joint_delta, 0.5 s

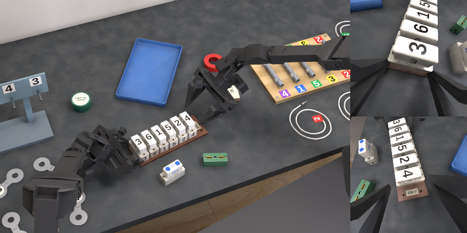R joints 26 32 90 47 50 86, 476 -139 68, 0 62 -78, 100 3 2, 66. L joints 34 42 84 -122 -41 -96, 472 58 19, 3 -69 -72, -100 -4 0, 66. Camera -353 466 1309, 53 -34 -78, -51 -86 3

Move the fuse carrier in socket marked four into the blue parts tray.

R501502500501499500500 L499501500505500496494
